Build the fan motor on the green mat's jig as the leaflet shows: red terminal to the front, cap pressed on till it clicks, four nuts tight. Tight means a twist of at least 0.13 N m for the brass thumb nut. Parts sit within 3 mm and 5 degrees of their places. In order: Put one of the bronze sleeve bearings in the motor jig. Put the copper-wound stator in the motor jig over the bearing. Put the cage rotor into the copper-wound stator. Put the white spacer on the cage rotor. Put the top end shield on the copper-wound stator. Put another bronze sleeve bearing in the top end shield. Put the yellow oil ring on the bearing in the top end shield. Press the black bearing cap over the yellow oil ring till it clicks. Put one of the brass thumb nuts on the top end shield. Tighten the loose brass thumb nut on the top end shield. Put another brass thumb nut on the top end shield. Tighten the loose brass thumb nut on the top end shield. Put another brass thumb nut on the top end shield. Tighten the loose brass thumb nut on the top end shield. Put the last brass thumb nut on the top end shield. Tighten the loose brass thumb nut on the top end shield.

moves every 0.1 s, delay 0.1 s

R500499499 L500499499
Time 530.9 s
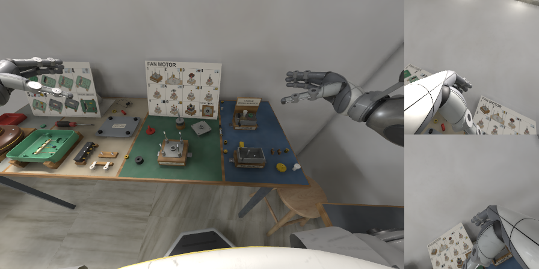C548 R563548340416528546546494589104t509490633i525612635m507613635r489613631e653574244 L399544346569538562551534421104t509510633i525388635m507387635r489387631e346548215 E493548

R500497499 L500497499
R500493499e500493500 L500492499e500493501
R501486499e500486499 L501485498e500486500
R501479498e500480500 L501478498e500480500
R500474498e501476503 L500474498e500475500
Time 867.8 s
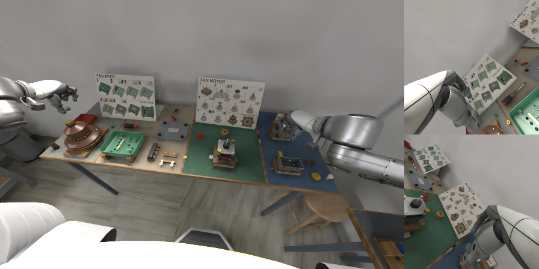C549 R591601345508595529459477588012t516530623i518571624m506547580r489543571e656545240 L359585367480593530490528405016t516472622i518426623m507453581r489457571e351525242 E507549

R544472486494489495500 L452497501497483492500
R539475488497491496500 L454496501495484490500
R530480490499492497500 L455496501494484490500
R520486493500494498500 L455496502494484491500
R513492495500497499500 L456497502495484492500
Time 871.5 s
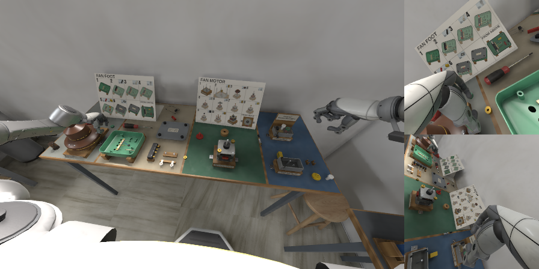C549 R613587338511596525441486580012t516530623i518571624m506547580r489543571e652521225 L351653395501600501495501400016t516472622i518426623m507453581r489457571e362562296 E507549

L501504499
hold
hold
hold
hold
L500499499
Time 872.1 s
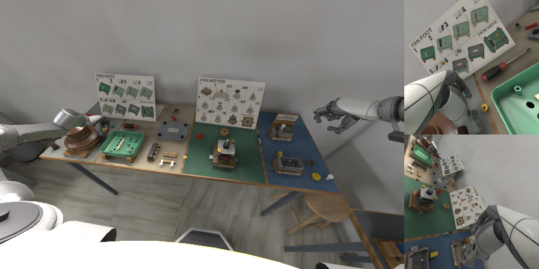C549 R613587338511596525441486580012t516530623i518571624m506547580r489543571e652521225 L351656395500600501495501400016t516472622i518426623m507453581r489457571e362563296 E507549

hold
L503504500500501500500
L505510500
L506517500
L506520500
L505519499
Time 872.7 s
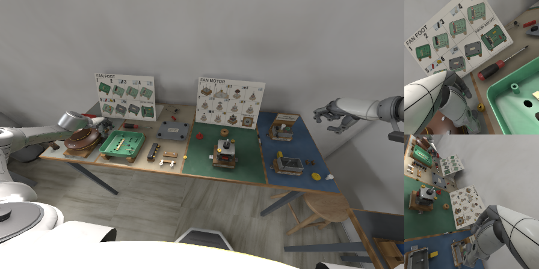C549 R613587338511596525441486580012t516530623i518571624m506547580r489543571e652521225 L353662396500600501495501400016t516472622i518426623m507453581r489457571e364568297 E507549

L502516499
L500510499
L501507499
L500502499
hold
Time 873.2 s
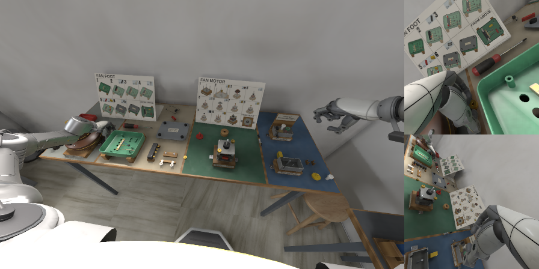C549 R613587338511596525441486580012t516530623i518571624m506547580r489543571e652521225 L353668396500600501495501400016t516472622i518426623m507453581r489457571e366574298 E507549

hold
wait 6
Lt500496500i500503500
Lt501495500i500505500
Lt501495500
Lt501494500i501505500
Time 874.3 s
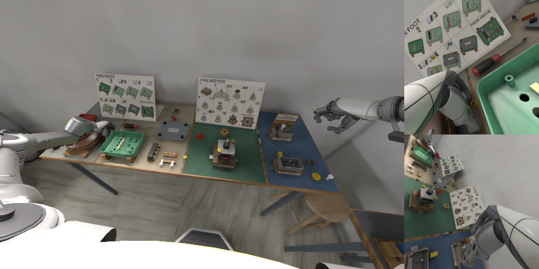C549 R613587338511596525441486580012t516530623i518571624m506547580r489543571e652521225 L353668396500600501495501400010t517468623i518430624m507453580r489457571e366574298 E507549

Lt501494500i501505500
Lt501494500i501505500
Lt500499499i500501499
L500499499t500496498i500504498m500500498r500500498
Lt500495498i500505498m500500496r500500497
